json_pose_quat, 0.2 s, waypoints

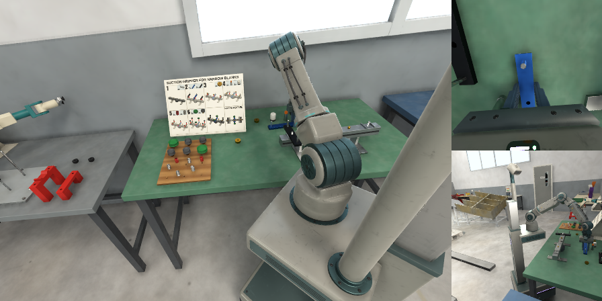R 382 -486 815, 0 0 -100, -73 68 0, 29. Base. Camera -33 451 1451, 56 -54 -63, -74 -66 -9
{"arm": {"position": [0.382, -0.486, 0.815], "rotation": [0.000, 0.400, -0.917, 0.000], "gripper": 0.029}, "base": [0.000, 0.000, 0.000]}

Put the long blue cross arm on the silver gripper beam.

{"arm": {"position": [0.380, -0.486, 0.842], "rotation": [0.000, 0.401, -0.916, 0.004], "gripper": 0.000}}
